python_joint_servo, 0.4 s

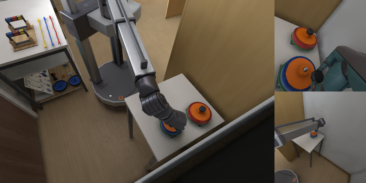R joints 34 87 283 35 -75 -75, 762 -352 896, 0 -1 -100, 81 58 0, 9, tips 15 24 122, 15 64 122, 7 32 70, -8 28 65, -17 31 57. Torso joints 635. Base. Camera 775 -644 1528, -33 43 -84, 77 64 2
arm.servo_j([0.595, 1.520, 0.283, 0.619, -1.314, -1.314])
arm.gripper.move(0.009)
arm.move_thumb(0.015, 0.024, 0.122)
arm.move_index(0.015, 0.064, 0.122)
arm.move_middle(0.007, 0.032, 0.070)
arm.move_ring(-0.008, 0.028, 0.065)
arm.move_little(-0.017, 0.031, 0.057)
torso.move(0.635)
base.move(0.000, 0.000, 0.000)

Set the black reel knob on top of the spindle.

arm.servo_j([0.577, 1.534, 0.304, 0.637, -1.501, -1.535])
arm.gripper.move(0.000)
arm.move_thumb(0.017, 0.047, 0.115)
arm.move_index(0.019, 0.043, 0.117)
arm.move_ring(-0.008, 0.028, 0.063)
arm.move_little(-0.016, 0.031, 0.058)
